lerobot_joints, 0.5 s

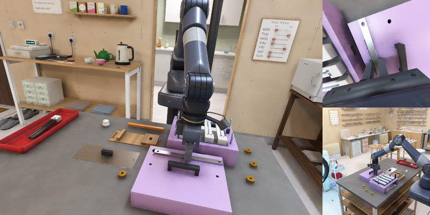R joints -10 59 63 0 58 -81, 616 96 934, -1 0 -100, 100 1 -1, 15. Torso joints 591. Base. Camera 1094 84 1290, -91 -16 -39, -20 98 6
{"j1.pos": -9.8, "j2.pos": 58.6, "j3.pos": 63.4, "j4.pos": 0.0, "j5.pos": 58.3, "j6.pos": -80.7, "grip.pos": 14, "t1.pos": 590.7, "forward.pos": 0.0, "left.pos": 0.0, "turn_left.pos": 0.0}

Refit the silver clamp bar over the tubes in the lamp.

{"j1.pos": -10.8, "j2.pos": 52.8, "j3.pos": 66.6, "j4.pos": 0.0, "j5.pos": 60.8, "j6.pos": -79.7, "grip.pos": 7, "t1.pos": 590.8, "forward.pos": 0.0, "left.pos": 0.0, "turn_left.pos": 0.0}
